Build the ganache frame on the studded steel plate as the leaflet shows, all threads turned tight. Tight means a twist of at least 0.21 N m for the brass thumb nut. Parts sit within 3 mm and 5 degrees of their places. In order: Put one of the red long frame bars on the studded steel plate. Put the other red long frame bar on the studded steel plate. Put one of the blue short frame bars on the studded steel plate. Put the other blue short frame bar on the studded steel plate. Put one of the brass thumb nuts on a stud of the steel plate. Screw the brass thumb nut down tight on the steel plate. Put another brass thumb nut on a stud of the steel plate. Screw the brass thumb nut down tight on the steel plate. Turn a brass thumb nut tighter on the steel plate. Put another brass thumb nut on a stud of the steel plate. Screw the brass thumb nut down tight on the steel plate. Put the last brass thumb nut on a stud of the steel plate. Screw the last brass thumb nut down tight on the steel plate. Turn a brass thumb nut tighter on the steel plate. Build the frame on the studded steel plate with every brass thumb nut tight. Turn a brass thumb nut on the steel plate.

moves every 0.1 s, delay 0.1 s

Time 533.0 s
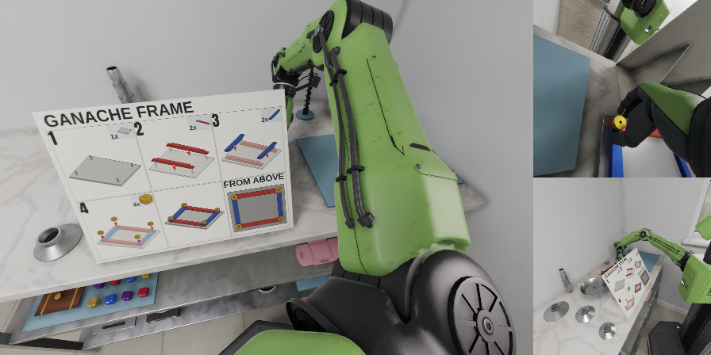C549 R511604375498600495474495404038t515521624i524574625m506574626r490540567e531526341 E462548

hold
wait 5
Rt500504500i500496500m500494499
hold
Ri500495500m500494499
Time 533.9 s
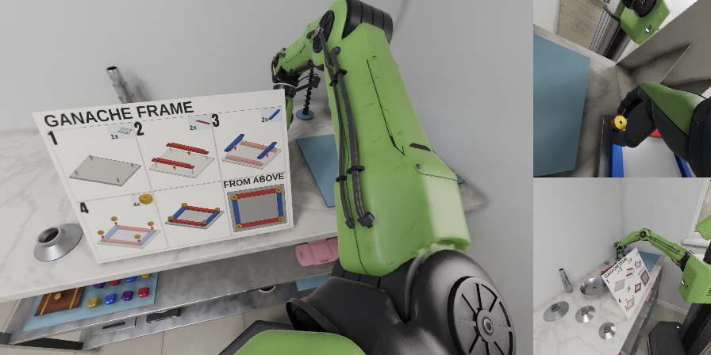C549 R511604375498600495474495404037t515521624i524573625m506573626r490540566e531527341 E462548

Rt500503500i500495500m500495500
Rt500503500i500495500m500496500
Rt500503500i500495500m500496500
Rt500503500i500495500m500495500
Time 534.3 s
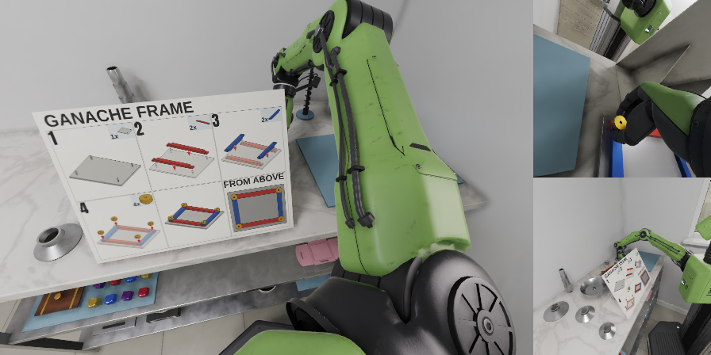C549 R511604375498600495474495404026t515525624i524567625m506565625r490540566e531527341 E462548

Rt500499500i500495500m500501500
Rt501511497i499495498m500495498r500500499
Rt502525492i498489496m499489495r500500497
Rt503530489i498487495m499486494
Rt502523493i498489497m499490496r500500497
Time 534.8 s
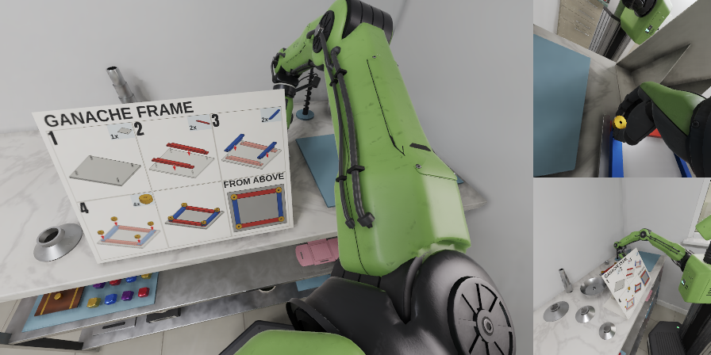C549 R511604375498600495474495404020t515528624i524564625m506563625r490540564e531526341 E462548

Rt503523493i498488496m500489496r500500497
Rm500490496
Rt504523492i498487496r500500497
Rt504525491m500489495r500501497
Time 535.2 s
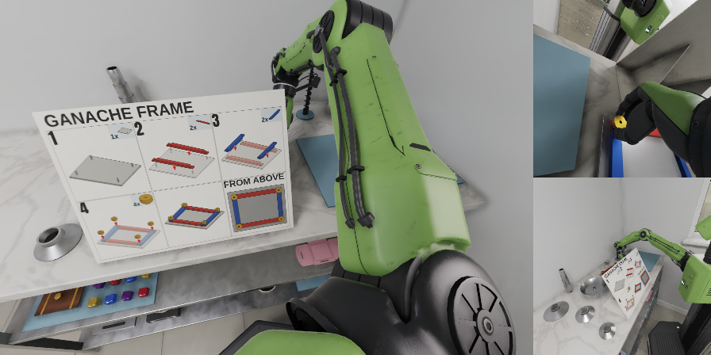C549 R511604375498600495474495404019t514529624i524564625m505562625r490540561e531527341 E462548

Rt504523492m500490496
R500499500501503500500r500501498
R500499499501506499500t504526491i498486495m500488495r500501498
R500499499502508499500t503523492i498487495m500490495
